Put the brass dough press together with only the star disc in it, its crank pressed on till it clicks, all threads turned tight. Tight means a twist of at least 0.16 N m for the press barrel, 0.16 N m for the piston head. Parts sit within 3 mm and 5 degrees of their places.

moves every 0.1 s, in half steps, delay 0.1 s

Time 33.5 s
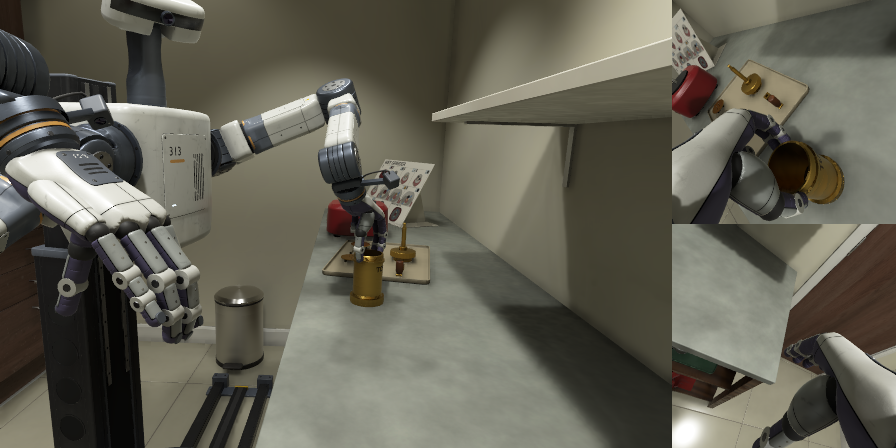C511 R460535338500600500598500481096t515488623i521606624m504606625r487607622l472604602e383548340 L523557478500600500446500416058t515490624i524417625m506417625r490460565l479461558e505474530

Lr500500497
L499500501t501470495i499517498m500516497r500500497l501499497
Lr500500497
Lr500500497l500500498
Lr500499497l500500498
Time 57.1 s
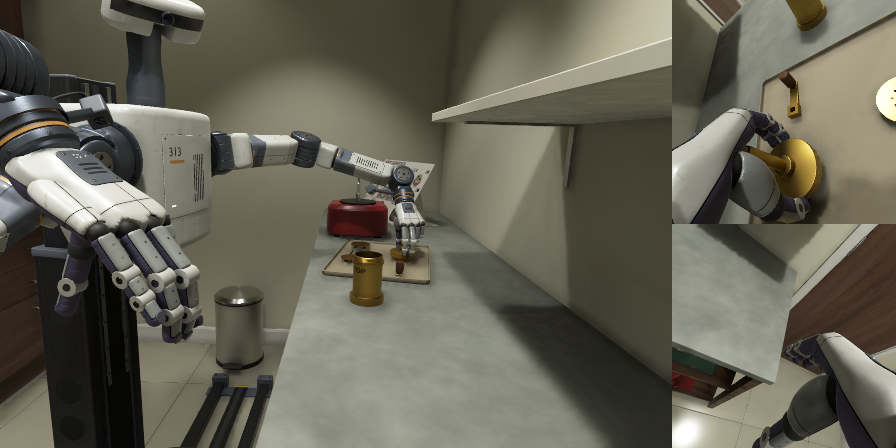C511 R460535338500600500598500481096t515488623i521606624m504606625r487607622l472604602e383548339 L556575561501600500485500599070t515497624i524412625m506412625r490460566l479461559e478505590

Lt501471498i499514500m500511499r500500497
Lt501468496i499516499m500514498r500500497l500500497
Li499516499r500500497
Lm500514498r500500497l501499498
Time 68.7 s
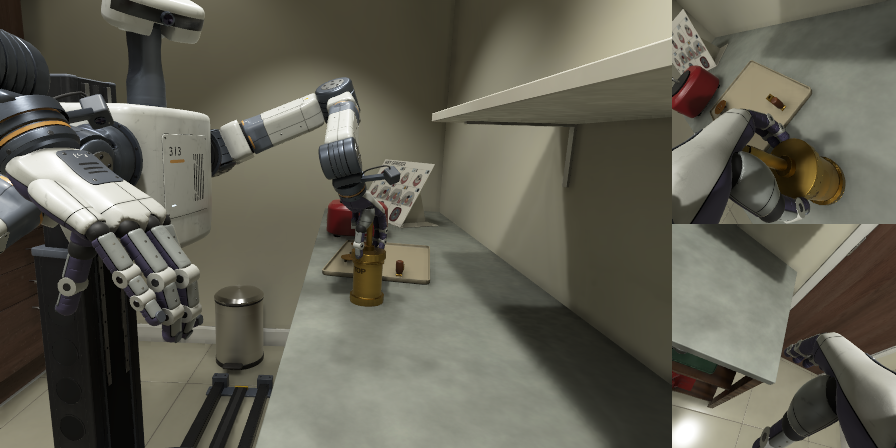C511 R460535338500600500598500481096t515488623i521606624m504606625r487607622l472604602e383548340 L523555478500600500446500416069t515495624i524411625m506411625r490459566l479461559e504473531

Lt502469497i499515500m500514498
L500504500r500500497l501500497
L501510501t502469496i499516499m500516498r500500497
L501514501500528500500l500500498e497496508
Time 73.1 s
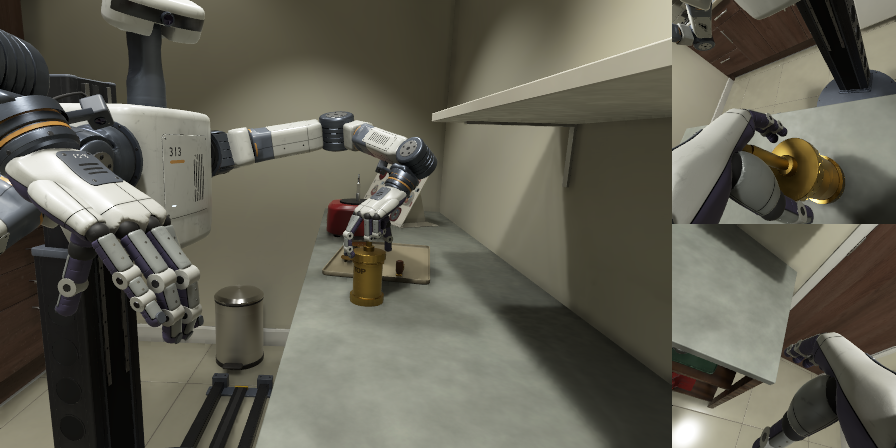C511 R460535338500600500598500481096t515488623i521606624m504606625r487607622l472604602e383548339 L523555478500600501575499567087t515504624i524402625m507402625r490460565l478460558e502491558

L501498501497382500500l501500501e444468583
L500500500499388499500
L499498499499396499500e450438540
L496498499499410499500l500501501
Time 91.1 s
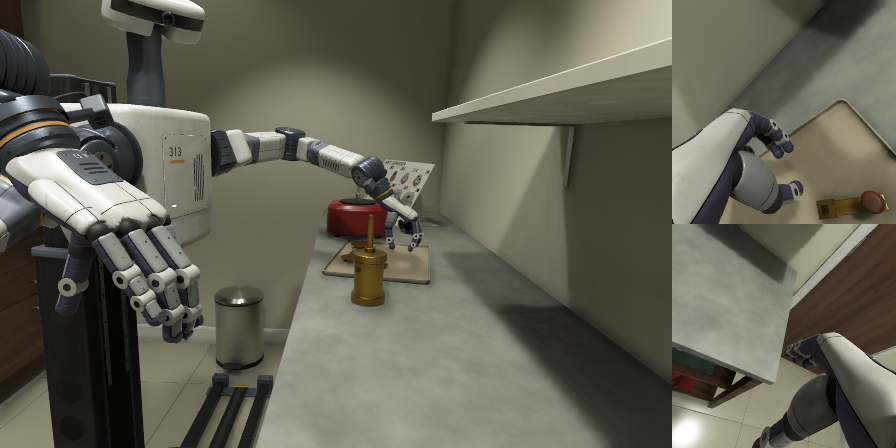C511 R460535338500600500598500481096t515488623i521606624m504606625r487607622l472604602e383548339 L551567538500600500402500521034t515478625i524429625m507428625r490460566l479461560e466501597

L469500505500520500500
L449500508500532500500
L440500511500536500500
L450500506500530500500
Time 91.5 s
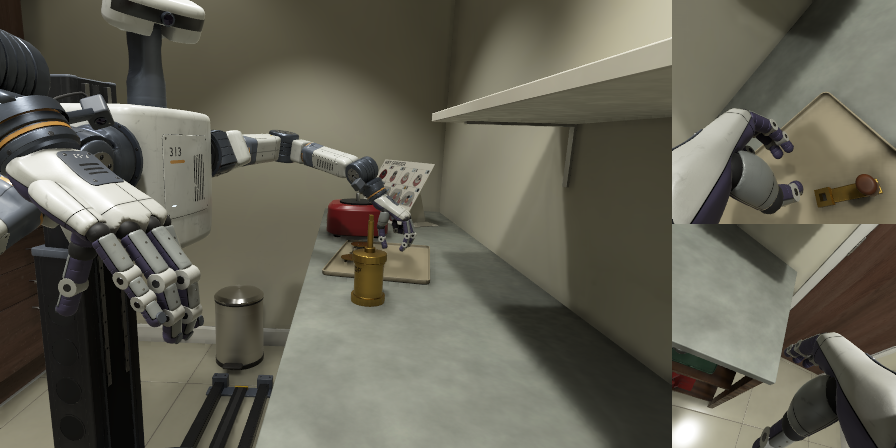C511 R460535338500600500598500481096t515488623i521606624m504606625r487607622l472604602e383548339 L542567539500600500408500538034t515478625i524429625m506428625r490460566l479461560e458504601

L473500504499518501500
hold
hold
hold
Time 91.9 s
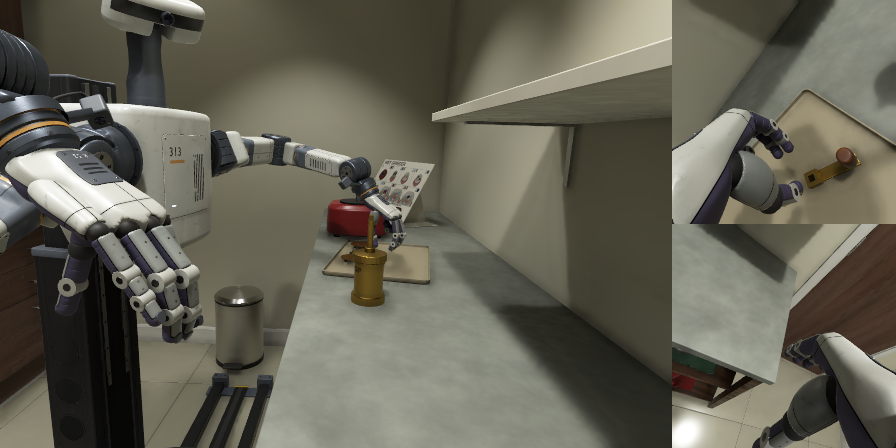C511 R460535338500600500598500481096t515488623i521606624m504606625r487607622l472604602e383548339 L539567539500600500411500546034t515478625i524429625m506428625r490460566l479461560e454506602

L496524501501502501500
L490546501501506499500
L487560501501510499500
L489558500500510500500t500494500i500505500m500505500
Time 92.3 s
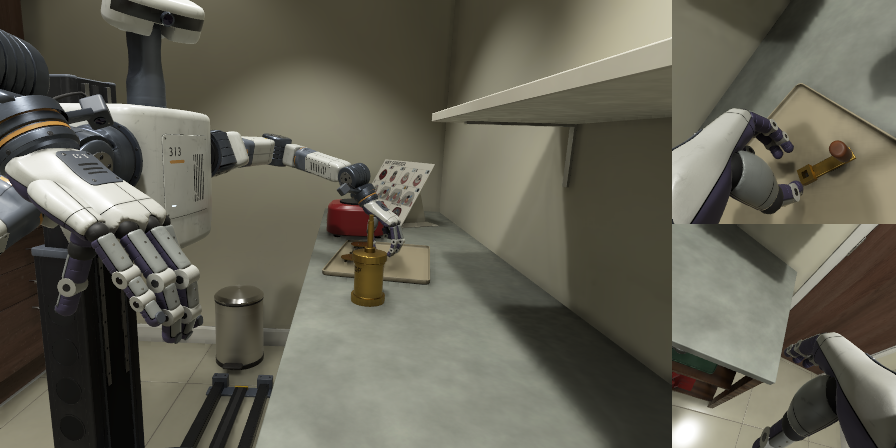C511 R460535338500600500598500481096t515488623i521606624m504606625r487607622l472604602e383548339 L537574540500600501413500549034t515478625i524429625m506428625r490460566l479461560e454507602

L492542500
L497522500t500494500i500505500m500505500
Lt500495500i500505500m500505500
Lt500495500i500505500m500505500
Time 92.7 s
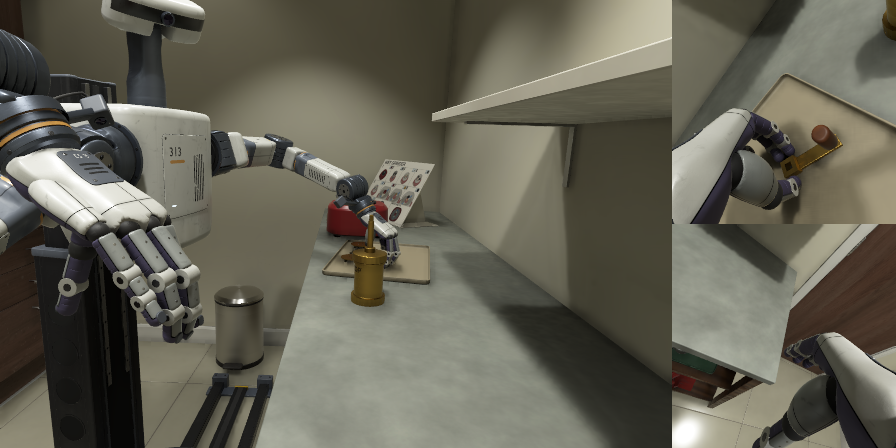C511 R460535338500600500598500481096t515488623i521606624m504606625r487607622l472604602e383548339 L537580540500600500414500551021t515471625i524435626m506435625r490460566l479461560e455507602

Lt500495500i500506500m500505500
Lt500499500i500501500m500505500
Lt501494498i500503499m500502499
Lt501484495i499507497m500505497r500500497l500499498
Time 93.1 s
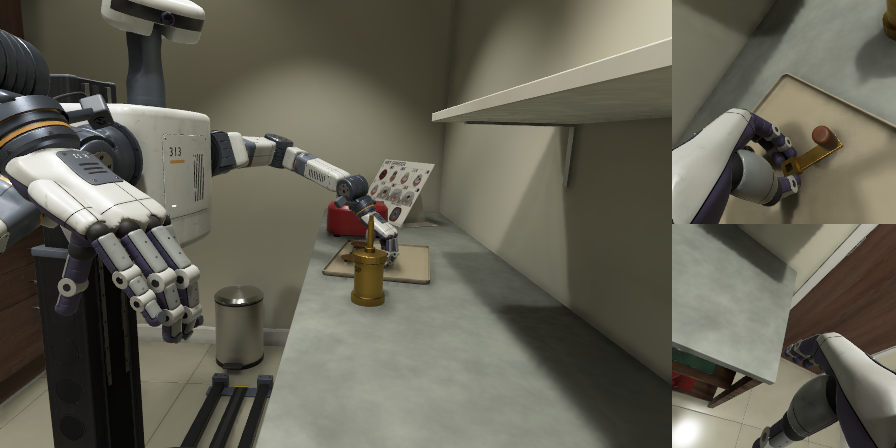C511 R460535338500600500598500481096t515488623i521606624m504606625r487607622l472604602e383548339 L536580540500600500414499551017t515470625i524438626m506438626r490460566l479461560e455507602

Lt502476491i498511496m500508495l501500497
Lt502476491i498511496m500510495r500500497l501500497
Li498511496r500500497l501500497
L497484497500504500500t503478492i498512496r500500497
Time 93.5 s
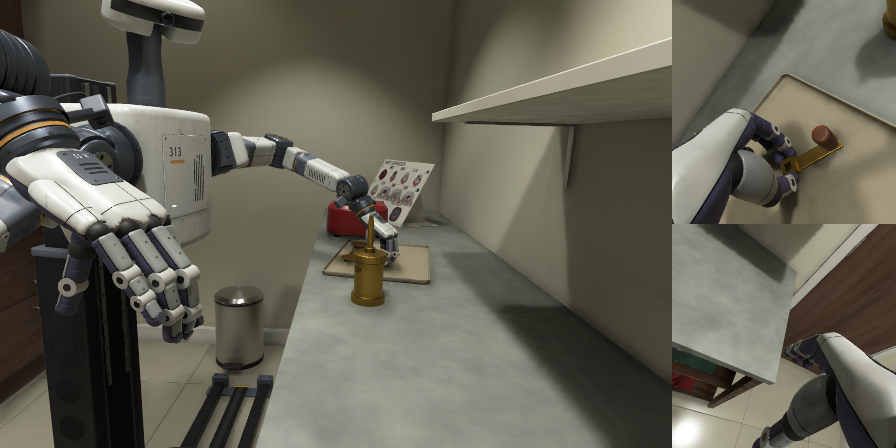C511 R460535338500600500598500481096t515488623i521606624m504606625r487607622l472604602e383548339 L536580540500600500414499551014t515468624i524439625m507438625r490460562l479461556e455507602

L493454490500508500500r500500497l500500498
L485420470500516500500m499510496r500500497l500500498
L471398444500524500500
L464388420500532500500r500499497l500499498
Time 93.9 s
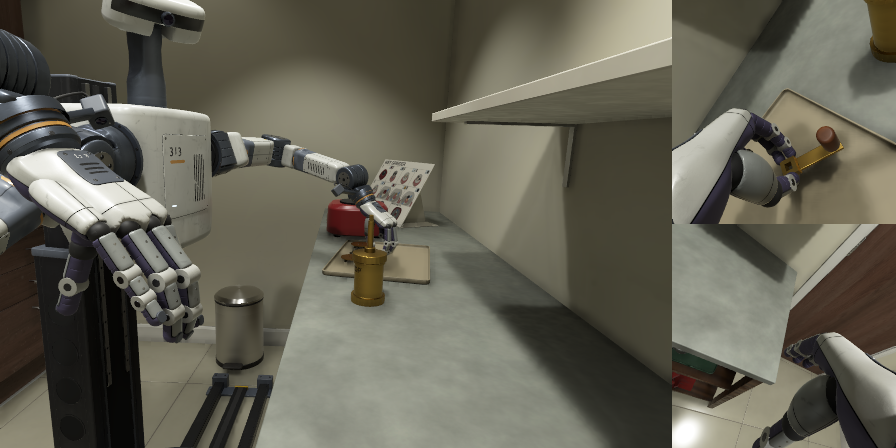C511 R460535338500600500598500481096t515488623i521606624m504606625r487607622l472604602e383548339 L533566534500600500420500559015t515468624i523438625m506438624r490460559l479461553e453507603

L463390408500534500500
L469396399500534500500
L473400392500534500500r500499499l500499499e566446467
L482406384499532501500
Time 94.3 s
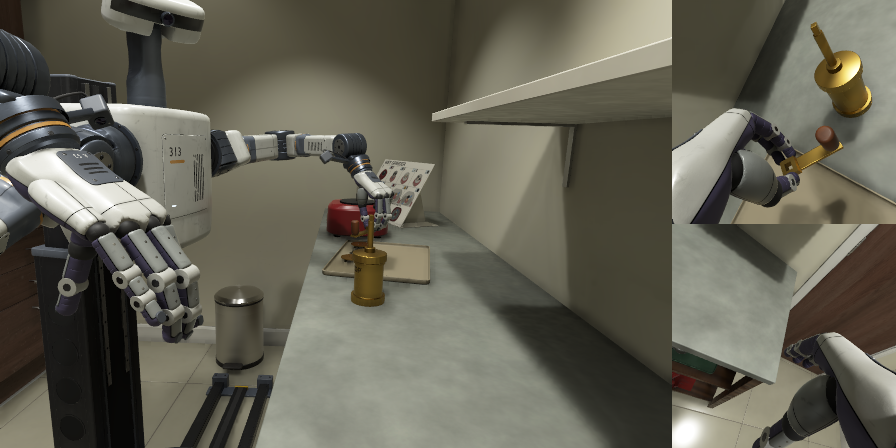C511 R460535338500600500598500481096t515488623i521606624m504606625r487607622l472604602e383548339 L526542512501600501438500579015t515468624i523438625m506438624r490459557l478459552e462500599

L490412378499532501500
L500424374499532501500r499498499l500499499
L512436369500534500500e592432411
L520462380500534500500
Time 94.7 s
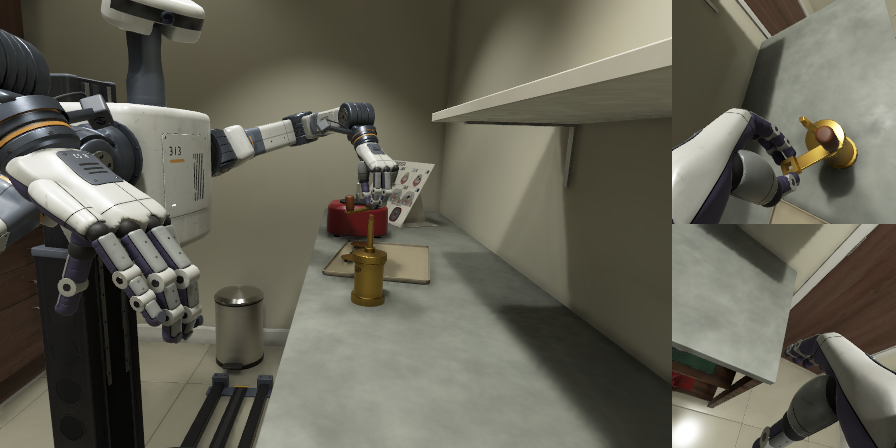C511 R460535338500600500598500481096t515488623i521606624m504606625r487607622l472604602e383548340 L526529489500600501455499589015t515468624i523438625m506438624r490457556l478458551e480486584

L521492404499532501500
L518510441499524501500
L509510475497514500500
L504502496
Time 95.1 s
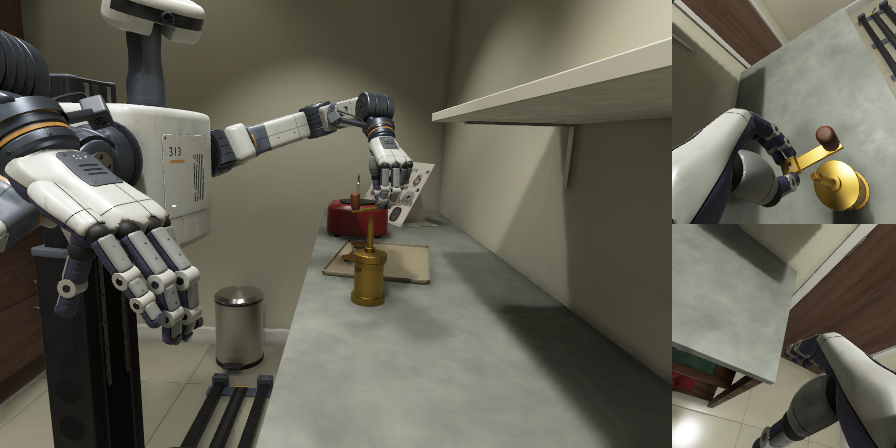C511 R461535338500600500598500481096t515488623i521606624m504606625r487607622l472604602e383548339 L530529475500600500472500596015t515468624i523438625m506438624r490457556l478458551e491483573

L499500501
hold
L499502501
L491504508500500506500
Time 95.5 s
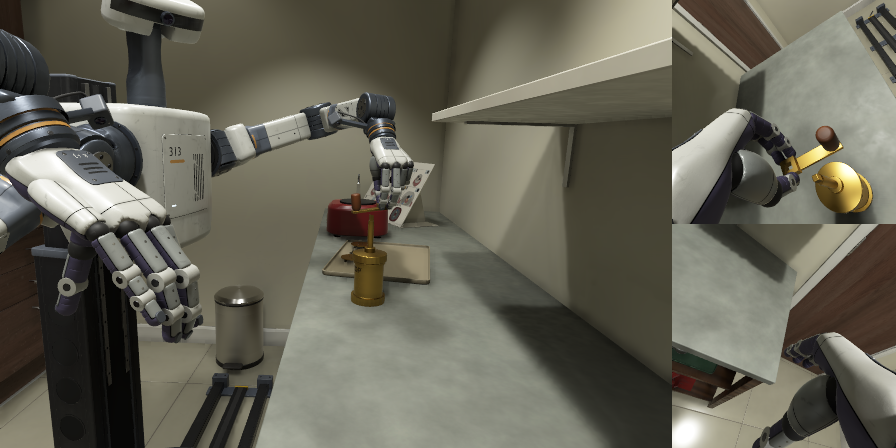C511 R460535338500600500598500481096t515488623i521606624m504606625r487607622l472604602e383548340 L529529475500600500472500596015t515468624i523438625m506438624r490457556l478458551e490484573

L481508515497500511500
L476510518494502514500
L477510517496502513500
L487510510
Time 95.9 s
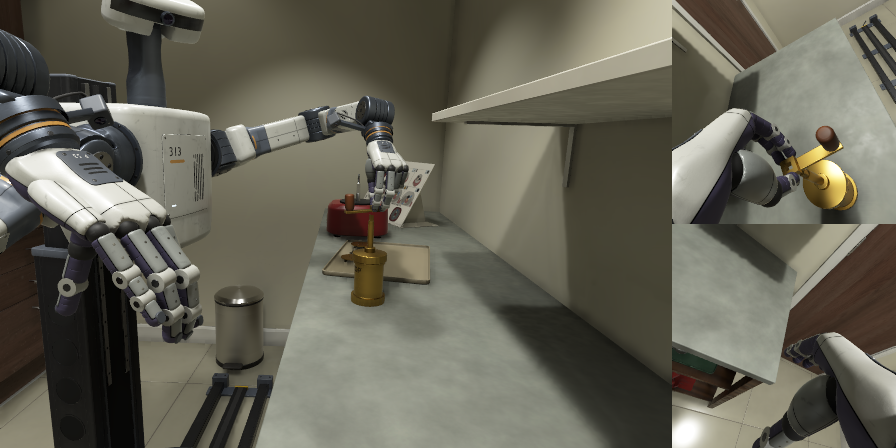C511 R460535338500600500598500481096t515488623i521606624m504606625r487607622l472604602e383548340 L525531478492600498473500596015t515468624i523438625m506438624r490457556l478458551e489487576

L494510503499500504500
L499510499
L500508500
L500508500
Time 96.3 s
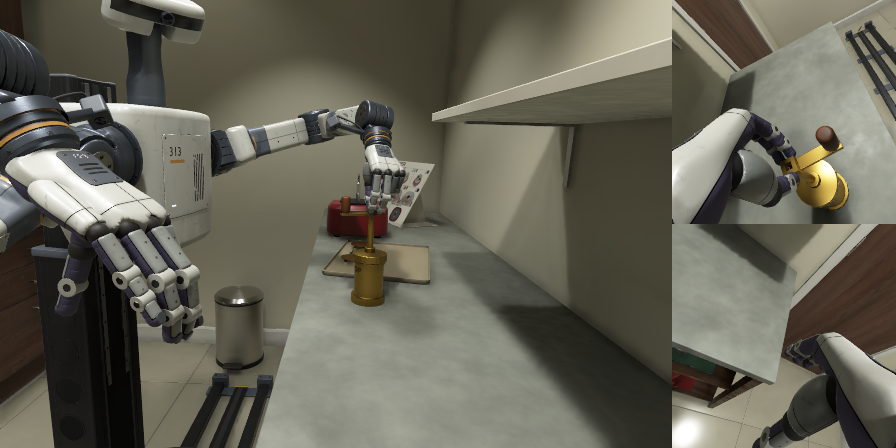C511 R460535338500600500598500481096t515488623i521606624m504606625r487607622l472604602e383548340 L524533478490599497473500596015t515468624i523438625m506438624r490457556l478458551e488488577

L500508500
L500506500
hold
hold
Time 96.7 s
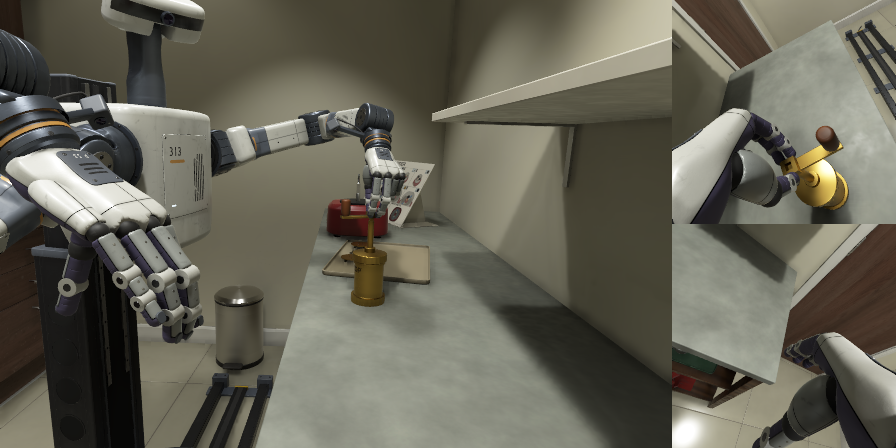C511 R460535338500600500598500481096t515488623i521606624m504606625r487607622l472604602e383548340 L524534478490600497473500596015t515468624i523438625m506438624r490457556l478458551e489489577

hold
L500504500t503482494i499510497m499507498
L500508500t502488496i499507498m500505498
L500508500t500496499i500502499m500502499
L500506500t500501500i500499500m500499500
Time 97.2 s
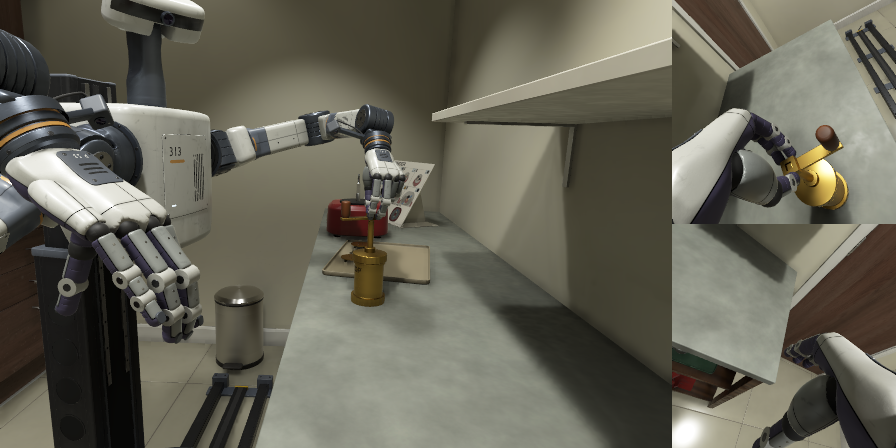C511 R460535338500600500598500481096t515488623i521606624m504606625r487607622l472604602e383548340 L524535478490599497473500596016t515469624i524438626m506438625r490457556l478458551e489489577

Lt500503500i500497500m500497500
L499498501501500499500t500503500i499496500m500496500
L497492500504500490500e494482500
L496486499506500480500t500495500i500506500m500504501r501503510l501503509
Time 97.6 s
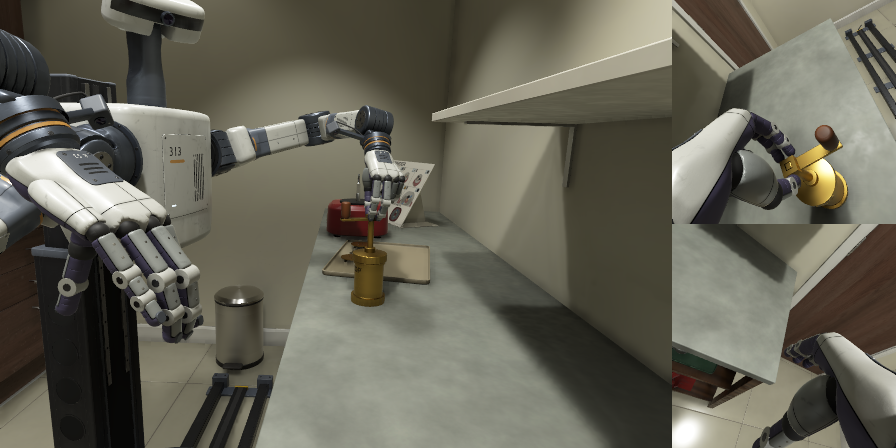C511 R461535338500600500598500481096t515488623i521606624m504606625r487607622l472604602e383548340 L524535479493600498473500596023t515472624i523434626m506434625r490457556l478458551e488488577

L494480497i501505500m500504501
L496480499502500493500t500495500i501506500m500505500
L500486500t500495500i500506500m500506500
Li500506500
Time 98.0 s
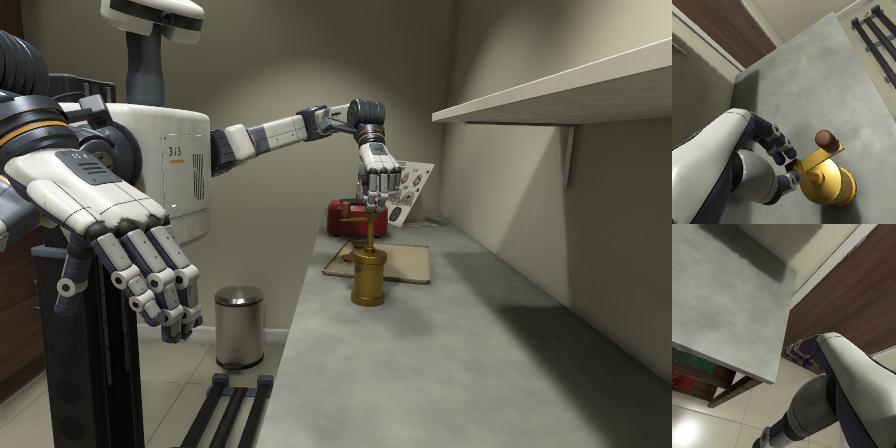C511 R460535338500600500598500481096t515488623i521606624m504606625r487607622l472604602e383548340 L524531478500600500473500596010t515466624i524441626m506440625r491460566l479461559e487485577

Lt500496500i500507500m500505500
Lt500496500i500507500m500506500
L500504500t500496500m500506500
L500510500t500495500m500505500
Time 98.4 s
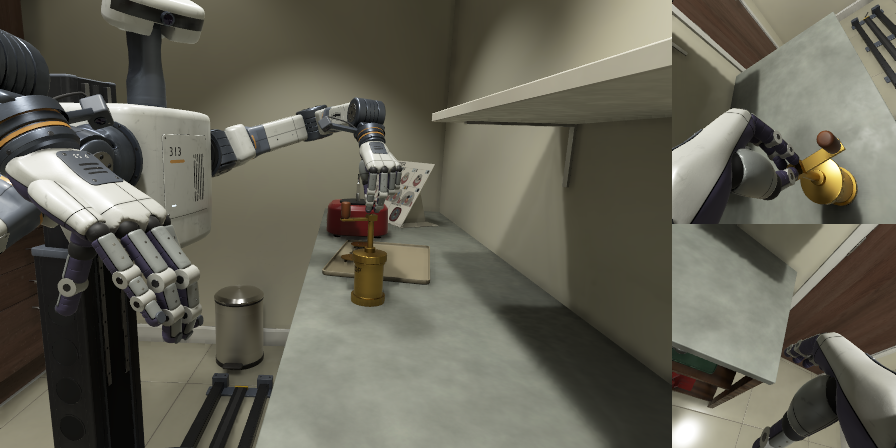C511 R460535338500600500598500481096t515488623i521606624m504606625r487607622l472604602e383548340 L524531478500600500473500596000t515460625i524449626m506448626r491460566l479461559e487485577

L500512500t500497499i499502499m500502499
L500512500t500493498i499504499m500503498r499499498l500500498
Lt500492497i499507498m500504498r500500497l501500497
Lr500500497
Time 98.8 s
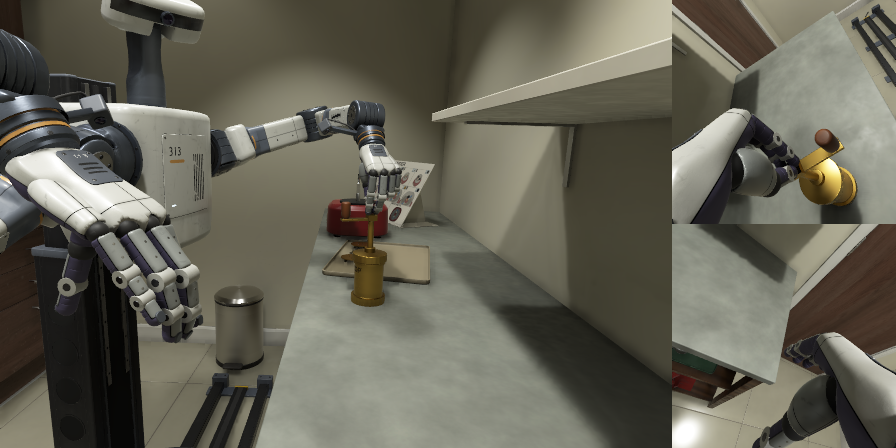C511 R460535338500600500598500481096t515488623i521606624m504606625r487607622l472604602e383548340 L524532478500600500473500596000t515459624i524452625m506450625r490460563l479461557e487486578

Lr500500497l501499497
Lr500500497
Li498503499r500500497l500500498
Lr500499497l500500498
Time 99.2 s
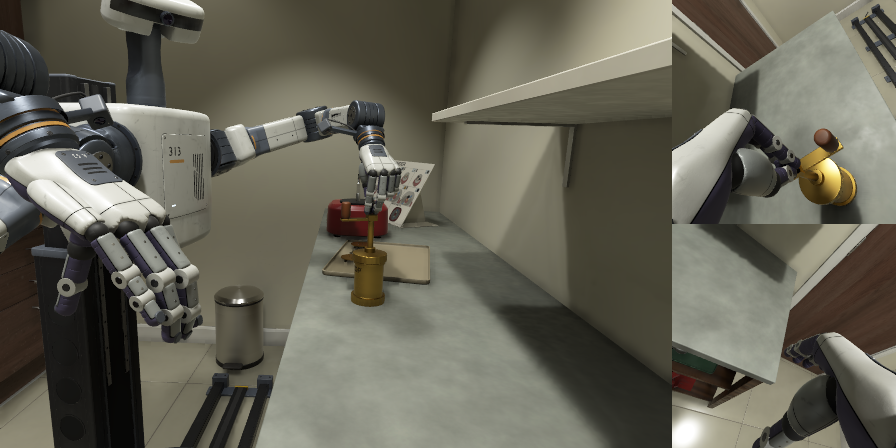C511 R460535338500600500598500481096t515488623i521606624m504606625r487607622l472604602e383548340 L524532478500600500473500596000t515459624i524452625m506450625r490460559l479460554e487486577

L501514501
L501520501t501493498l500499499
L501528501r499499499l500499499
L503534500
L503536500l500499499
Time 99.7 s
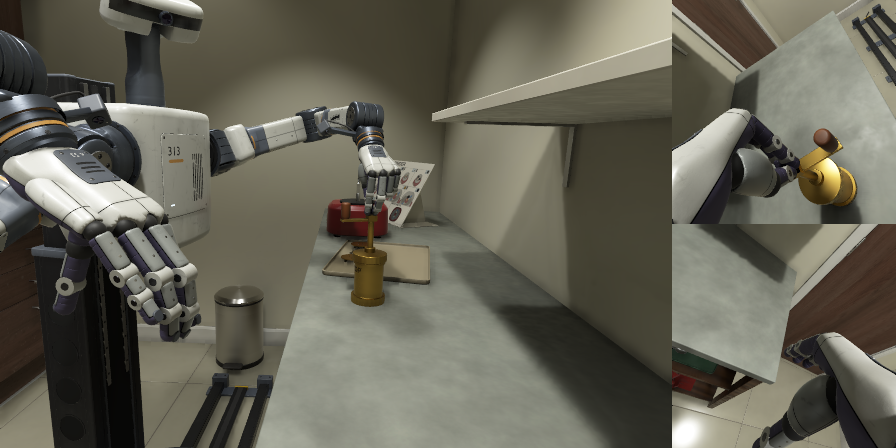C511 R460534338500600500598500481096t515488623i521606624m504606625r487607622l472604602e383548340 L524533478501600499472501596000t514459624i524452625m506451625r490458558l478459553e487487578

Lr500499499
L503528500
L503518500
L503512500
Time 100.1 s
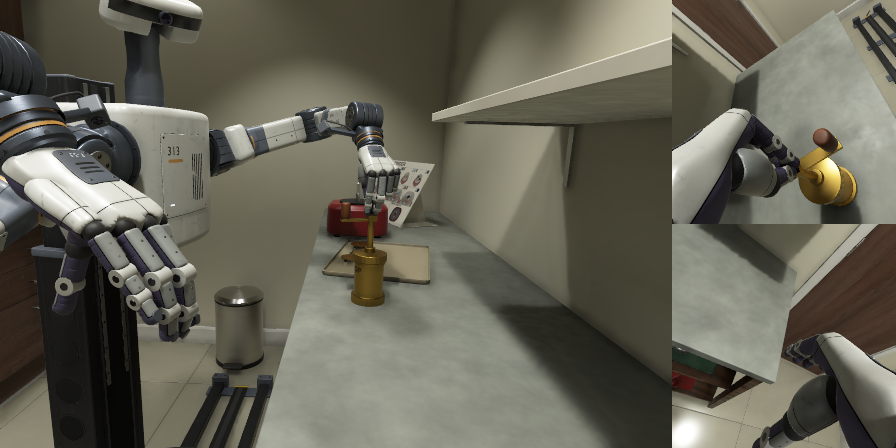C511 R460535338500600500598500481096t515488623i521606624m504606625r487607622l472604602e383548340 L524533478500600500473500596000t514459624i524452625m506451625r490458557l478459552e488487578

L503506500
L503504500
hold
hold
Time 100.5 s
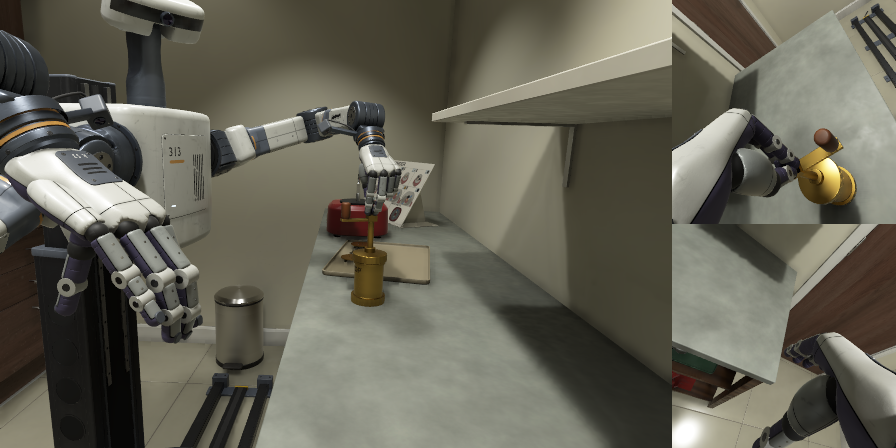C511 R460535338500600500598500481096t515488623i521606624m504606625r487607622l472604602e383548339 L524533478500600500473500596000t515459624i524452625m506450625r490458557l478459552e488487577

L500480500t501494498i499502499m500500499e496486499
L494454500t500505500i502489503m500490501r500501502l501500501e493476498
L479424498t500520501i503475503m500477502r500501504l501502505e487466498
L462414495t500526501i501472501m500475501r500502508l500501504
L458420497t500521500i500479498m500481500l500501505
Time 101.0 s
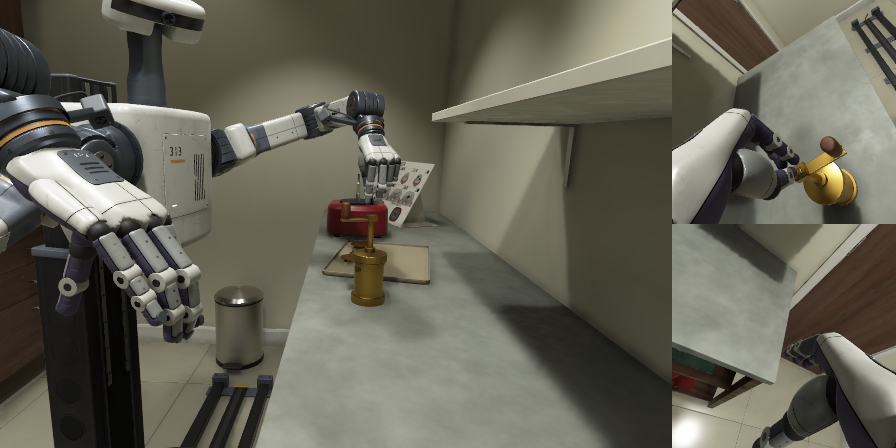C511 R461535338500600500598500481096t515488623i521606624m504606625r487607622l472604602e383548339 L521522478500600500473500596020t515470625i526436628m507435626r490459560l479460555e485481577

L465442498i498489498l500501504
L480468500m500496499r500500502
L492488500
hold
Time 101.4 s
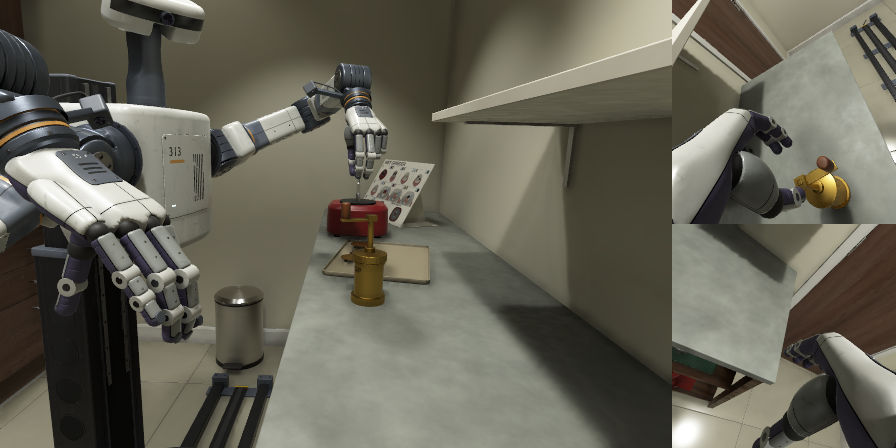C511 R460535338500600500598500481096t515488623i521606624m504606625r487607622l472604602e383548339 L515512478500600500473500596050t515486625i524421626m507421625r490460566l478461560e484478578

hold
hold
hold
hold
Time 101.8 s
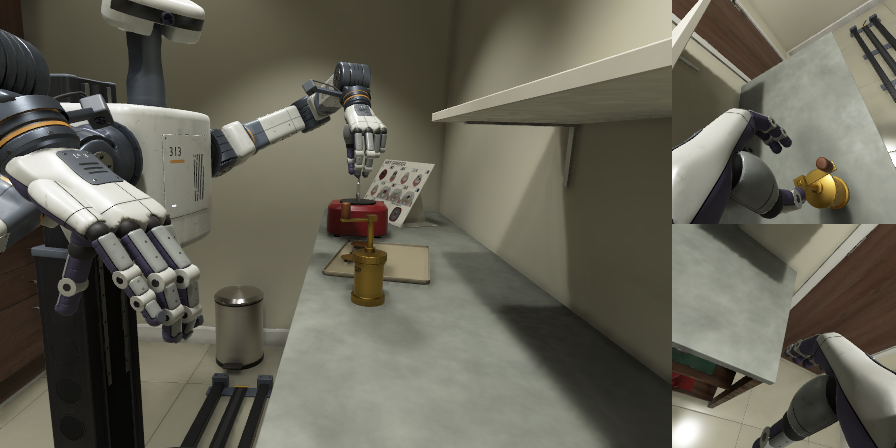C511 R460535338500600500598500481096t515488623i521606624m504606625r487607622l472604602e383548339 L515512478500600500473500596050t515486625i524421626m507421625r490460566l478461560e484478578

hold
hold
hold
hold
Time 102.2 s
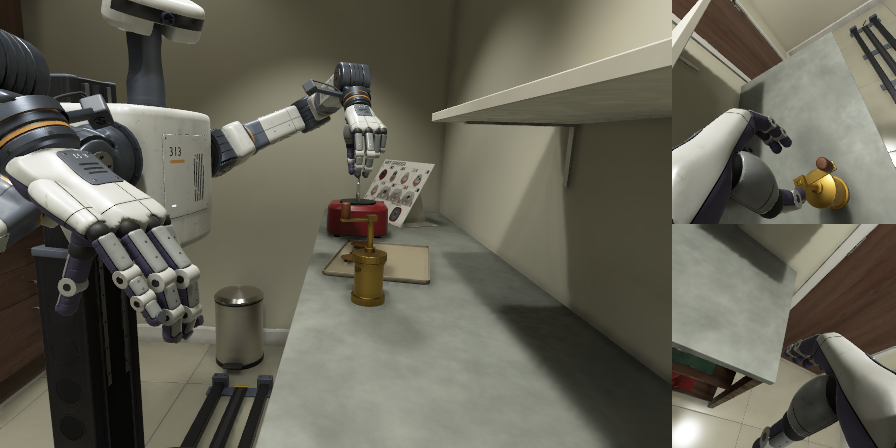C511 R460535338500600500598500481096t515488623i521606624m504606625r487607622l472604602e383548339 L515512478500600500473500596050t515486625i524421626m507421625r490460566l478461560e484478578

done
